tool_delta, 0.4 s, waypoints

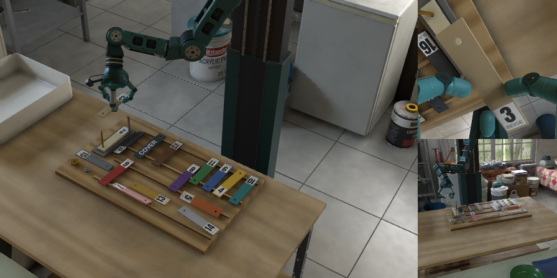R -291 1194 1625, 1 100 0, 5 0 100, 41, tips 0 -30 136, 26 15 136, -23 14 136. Base. Camera 1326, 2 64 77, 100 -3 0

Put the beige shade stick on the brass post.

R524456508500500499485t500501500i495497497m503498498
